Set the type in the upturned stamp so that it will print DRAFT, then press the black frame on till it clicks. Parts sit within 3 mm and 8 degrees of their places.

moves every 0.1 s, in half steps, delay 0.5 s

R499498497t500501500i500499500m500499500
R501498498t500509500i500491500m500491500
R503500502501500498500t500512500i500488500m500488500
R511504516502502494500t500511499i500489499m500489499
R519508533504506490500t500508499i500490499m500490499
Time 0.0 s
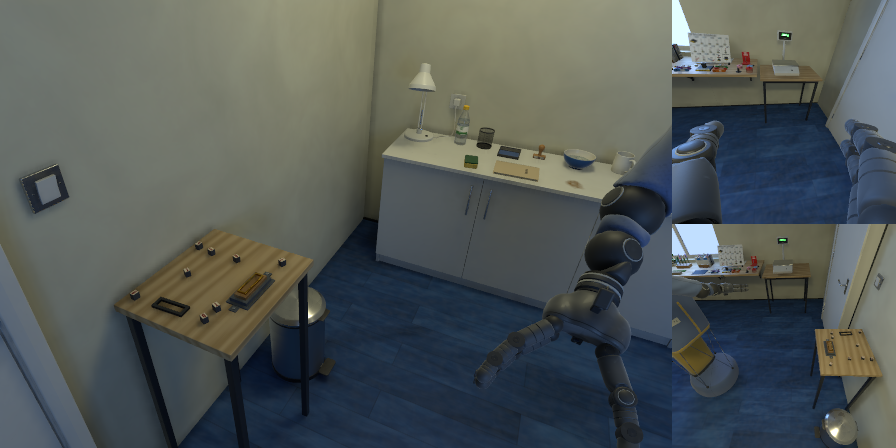C532 R578624340446542427419499559152t500408677i515590678m485590678e698522450

R530512557504508486500t500507500i500489500m500489500e548488514
R541518578506512480500t500506500i500488500m500488500e566504542
R547522591508514476500t500506500i500489500m500489500e577514558
R550524600509514475500t500507500i500495500m500495500e581510548
R552522601510516473500t500508500i500496500m500496500e584518555
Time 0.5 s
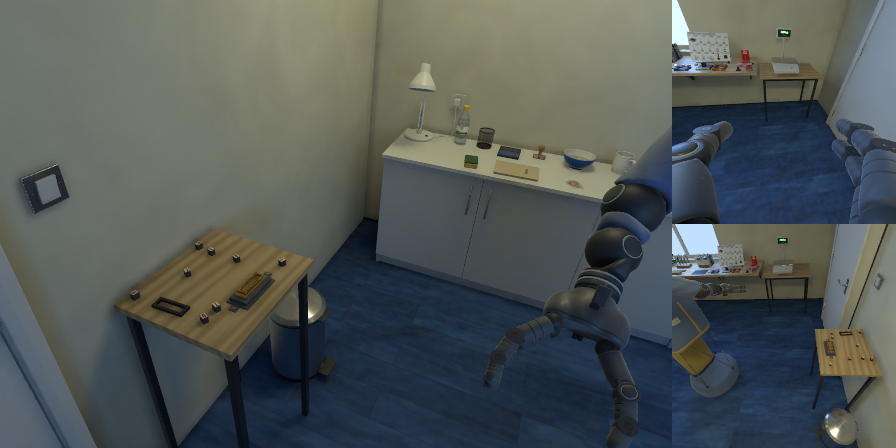C532 R581626344447545428420501560131t500422676i515575678m485575678e702521451

R551522599510518473500i500499500m500499500e583538571
R552524601510518476500t500506501i500490500m500490500e579540566
R554526602510520476500t500501500i500499500m500499500e578534552
R552524601510520476500t500505500i500495500m500495500e573530539
R550524600512520477500t500501499i500503500m500503500e568530535
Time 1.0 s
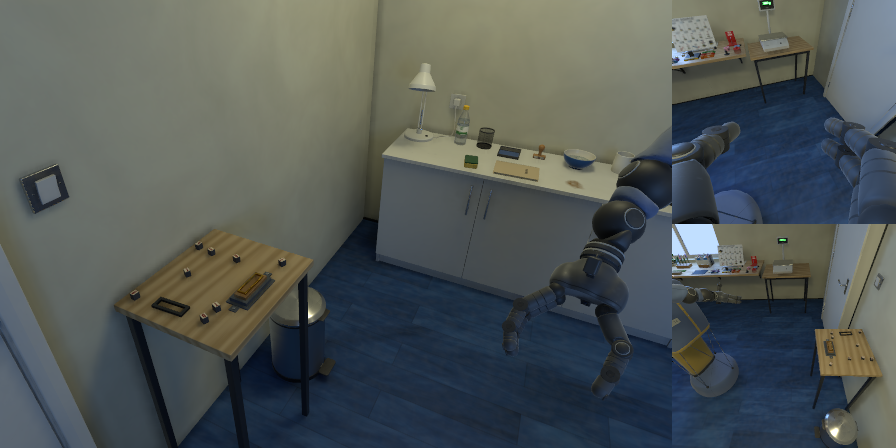C532 R594632370449560438430513571108t500433677i515563678m485563678e723524465

R550524600512522477500e565528532
R552524601512524477500i500503500m500503500e562532529
R552524601513524480500e558530525
R553524600513522480500e553532524
R553524600514524481500e547522515
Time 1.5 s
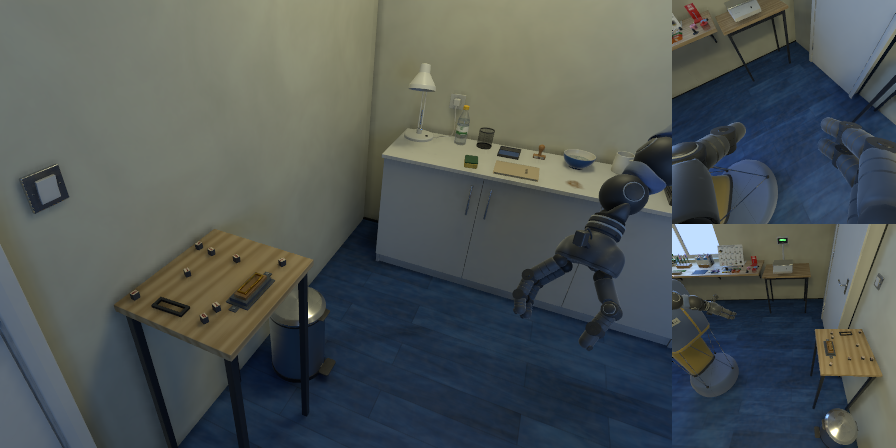C532 R608640399453575453448520583096t500439677i515558678m485558678e744534480

R552526601513524482500e542530519
R550524600513524482500e540526516
R551526603515526484500e534530517
R552522601516526486500e534532517
R552524601516526486500e531526515
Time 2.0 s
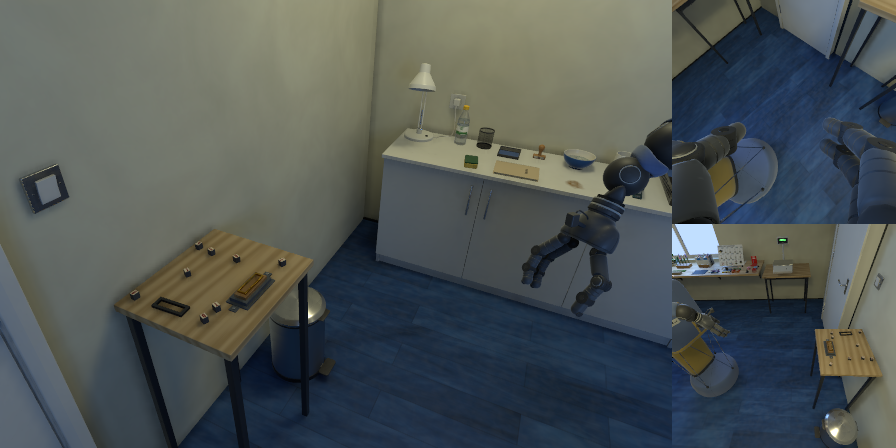C532 R622647426459585468469520593100t500438676i515560678m485560678e758542486

R552524601516526486500e526536519
R549524602516528486500e524534518
R551526603516528489500e525522509
R551524603518528490500e524536518
R552522601518526490500e523542519
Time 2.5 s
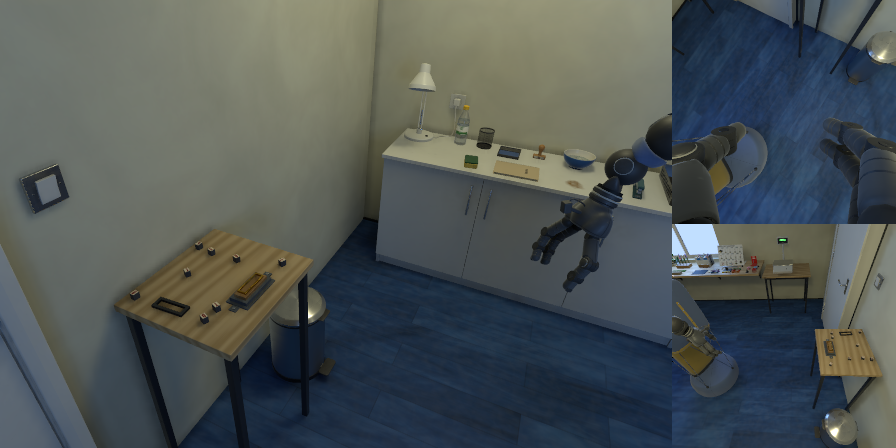C532 R638655458466593489497511599100t500438676i515560678m485560678e772552492

R552526601517526492500e524530510
R550524597518526495500e523520505
R547522594518526495500e520518506
R542518580517522496500e514516504
R532514562514518497500
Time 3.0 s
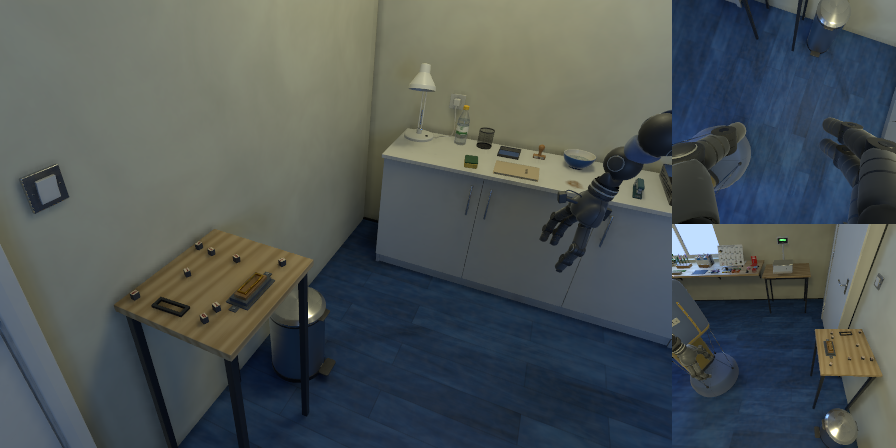C532 R653663487474596508522498597100t500438676i515560678m485560678e780562497

R519506541511512497500
R509502520
R501498506
hold
hold
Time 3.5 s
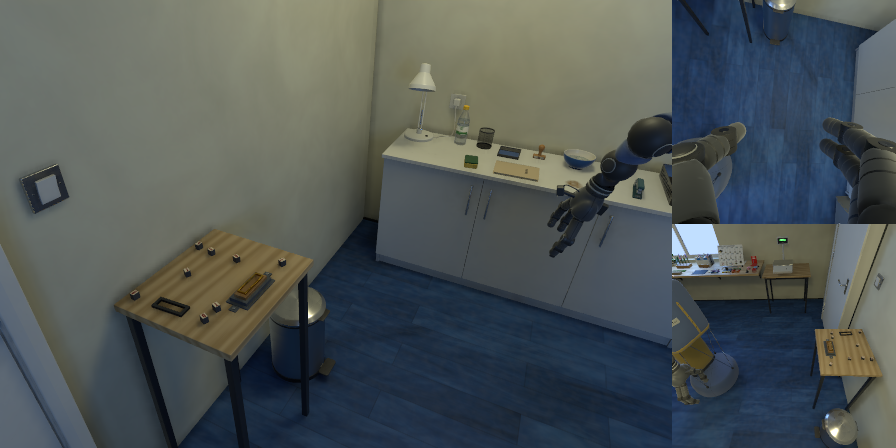C532 R665669511481595525542485589100t500438676i515560678m485560678e786567498

hold
hold
hold
R500494496
hold
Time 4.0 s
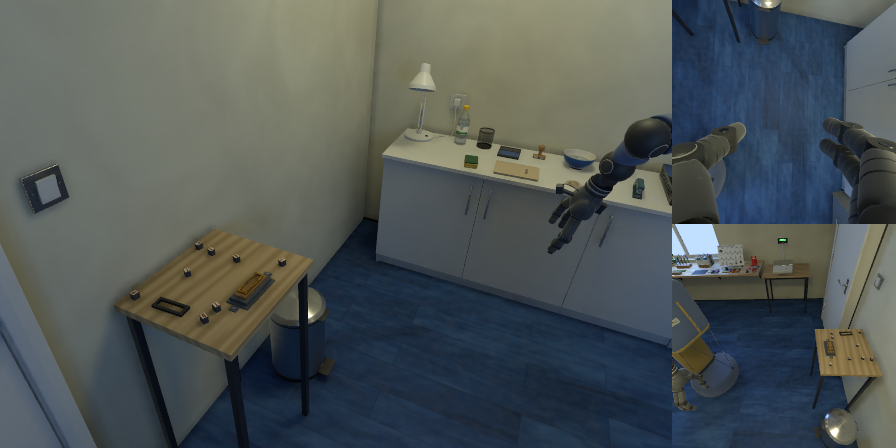C532 R666670514483594528544482588100t500438676i515560678m485560678e786567498

R500496496
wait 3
B503501502
B508502505
R497498498 B513503508
B518505511
B523507514
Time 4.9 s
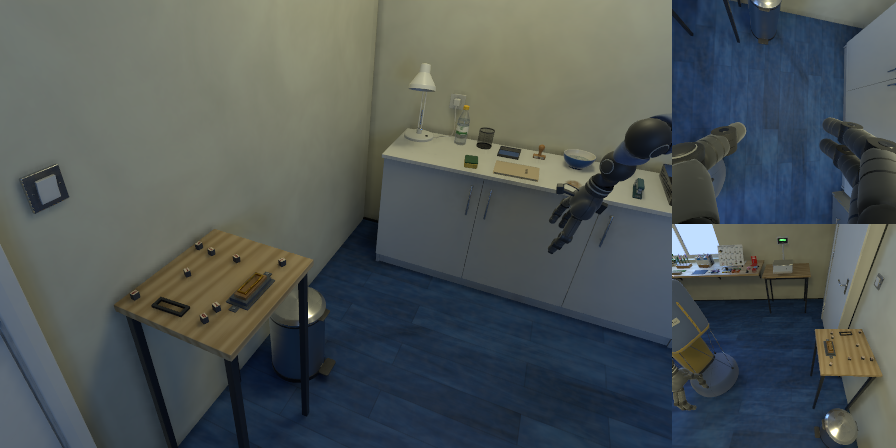C532 R666670514483594528544482588100t500438676i515560678m485560678e786567498

B528508517
B533509521
B537511524
B541512526
B545513528
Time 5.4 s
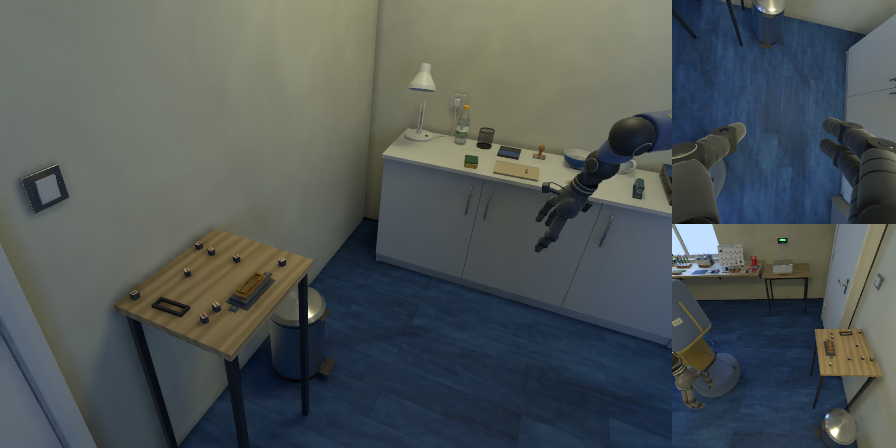C532 R652670516482594527541482590100t500438676i515560678m485560678e772567504

B548514530
B551515532
B554516534
B555517535
B557517536
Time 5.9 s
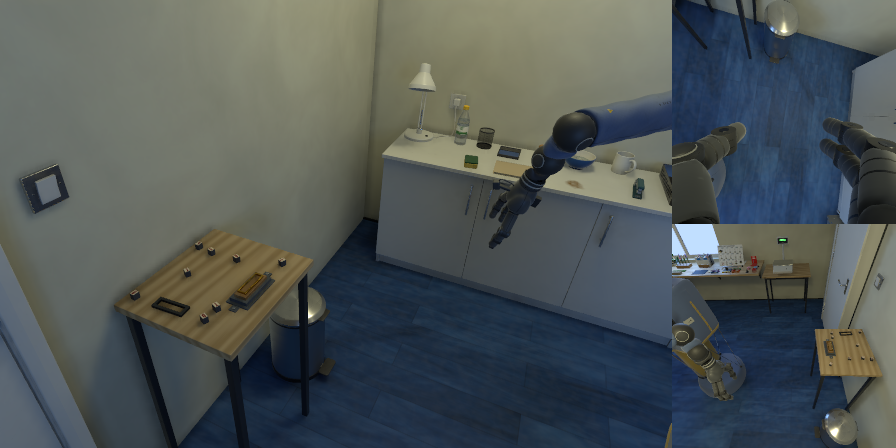C532 R615670520479594525532482593100t500438676i515560678m485560678e736567519

B558517536
B558518536
B558518537
B557517536
B556517535
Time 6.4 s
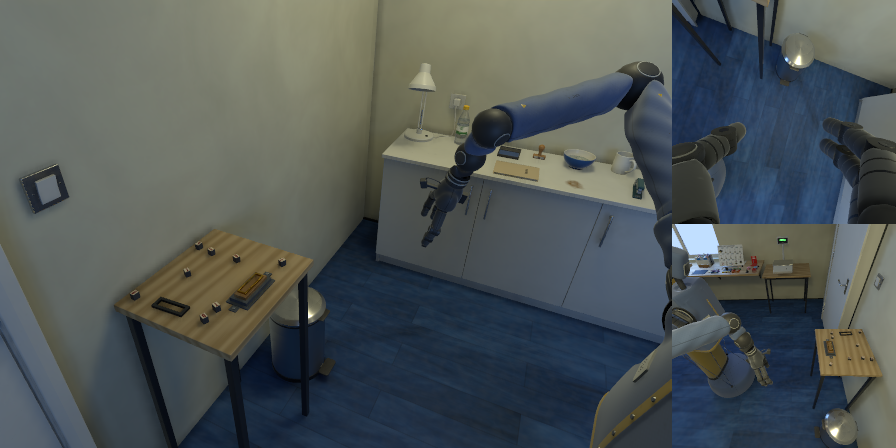C532 R563670519476595522520482596100t500438676i515560678m485560678e683567534

B555517535
B553516534
B550515531
B547514529
B544513528
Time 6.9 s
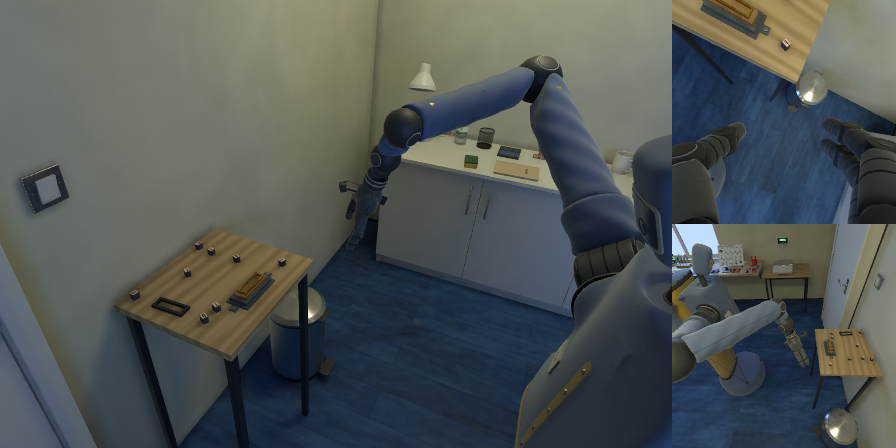C532 R508670511473595519506482598100t500438676i515560678m485560678e625567542

B541512526
B537510523
B532509520
B527508517
B522506514
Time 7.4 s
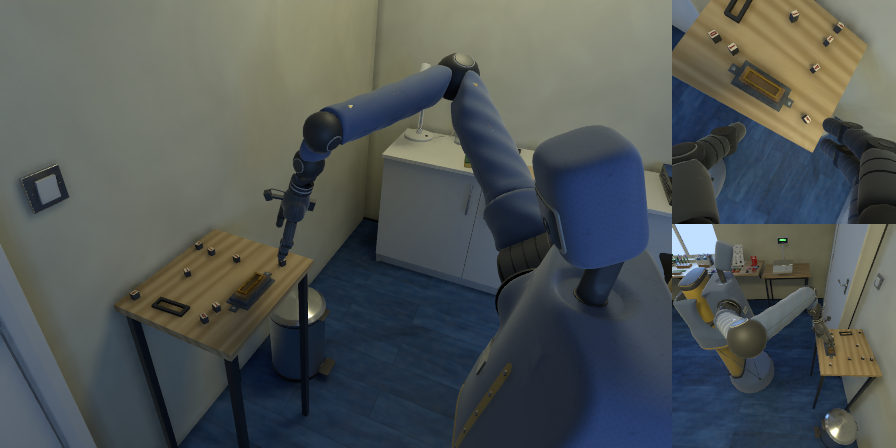C532 R462670497471595516495482598100t500438676i515560678m485560678e574567543

B517505511
B512503507
B506502504
hold
hold
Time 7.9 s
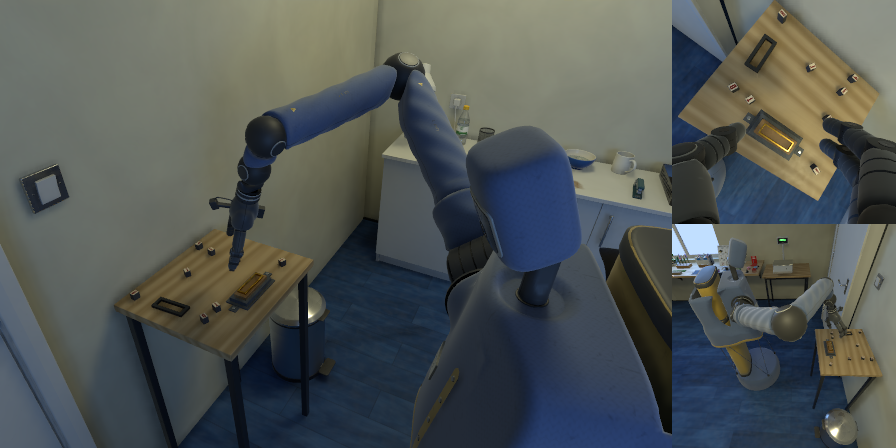C532 R435670487470595513487482598100t500438676i515560678m485560678e544567540

hold
hold
R499498497500502500500t500505500i500497500m500497500
R500496496497508501500t500513500i500488500m500488500
R499496490491522504500i500488500m500488500
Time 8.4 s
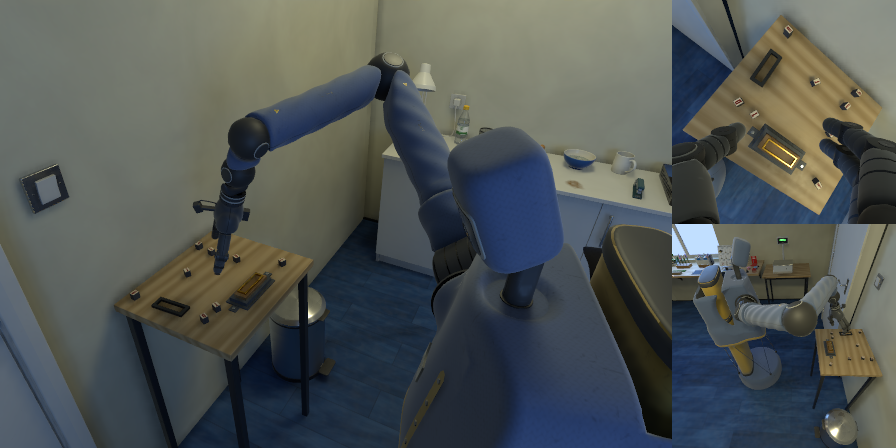C532 R430669484470594513486482597100t500438676i515560678m485560678e538567539

R497496486485536505500i500488500m500488500
R495498482480552506500t500508500i500488500m500488500
R492496479474566507500t500511500i500488500m500488500e490508501
R491496477473574509500t500511500i500488500m500488500e488504497
R490496475475578510500t500512500i500488500m500488500e483504497
